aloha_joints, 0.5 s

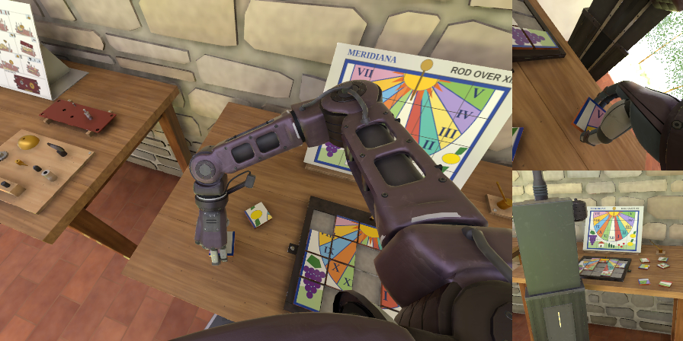R joints 81 15 -111 103 116 -66 -93, 292 31 900, 0 0 -100, -98 20 0, 52, tips 13 5 105, 20 70 105, 5 70 106, -8 34 48, -18 33 44. Torso joints 722. Base. Camera 121 -14 1431, 55 -11 -83, -19 -98 0
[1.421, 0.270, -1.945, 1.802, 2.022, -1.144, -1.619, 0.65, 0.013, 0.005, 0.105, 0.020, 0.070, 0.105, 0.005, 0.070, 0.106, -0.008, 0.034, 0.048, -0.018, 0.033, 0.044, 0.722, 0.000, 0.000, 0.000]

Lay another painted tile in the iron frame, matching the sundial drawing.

[1.449, 0.561, -1.985, 2.029, 1.936, -0.951, -1.368, 0.46, 0.013, 0.013, 0.105, 0.020, 0.067, 0.105, 0.005, 0.065, 0.105, -0.008, 0.035, 0.048, -0.018, 0.034, 0.043, 0.724, 0.000, 0.000, 0.000]
